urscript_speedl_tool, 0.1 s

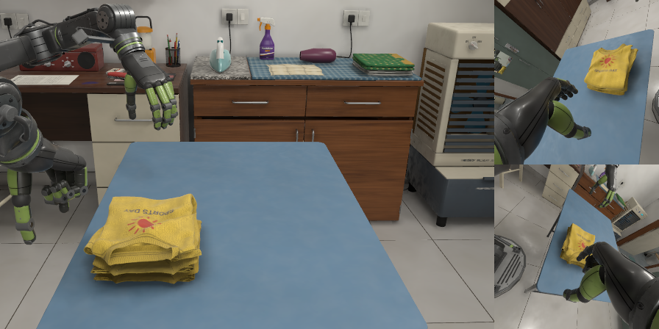R -269 331 612, 0 100 2, 20 -2 98, 47, tips 15 5 124, 15 89 125, 6 43 74, -10 40 66, -21 39 60. L -212 313 1034, 0 100 0, -74 0 67, 80, tips 15 1 124, 21 -94 125, 4 -94 125, -13 -94 122, -27 -94 107. Base. Camera 517, 1 37 93, 100 -2 0

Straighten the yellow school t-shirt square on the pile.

speedl(in_tool([0.000, 0.000, 0.000, 0.00, 0.00, 0.00]), a=5) # right
rq_move(132) # right
set_thumb([0.000, 0.000, 0.000]) # right
set_index([0.000, 0.000, 0.000]) # right
set_middle([0.000, 0.000, 0.000]) # right
set_ring([0.000, 0.000, 0.000]) # right
set_little([0.000, 0.000, 0.000]) # right
speedl(in_tool([-0.014, 0.133, -0.006, -0.02, -0.03, -0.23]), a=5) # left
rq_move(43) # left
set_thumb([0.000, 0.000, 0.000]) # left
set_index([0.000, 0.000, 0.000]) # left
set_middle([0.000, 0.000, 0.000]) # left
set_ring([0.000, 0.000, 0.000]) # left
set_little([0.000, 0.000, 0.000]) # left
set_base([0.000, 0.000, 0.00])
